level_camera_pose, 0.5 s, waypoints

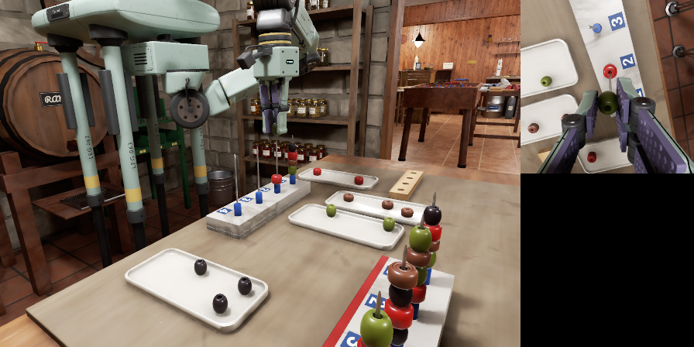R 32 99 674, 1 100 -1, -61 1 80, 18. Base. Camera 291, -1 29 96, 100 3 0
R508525418501600499439501580018 B500500500

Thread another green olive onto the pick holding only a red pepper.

R508526419500600500439500580016
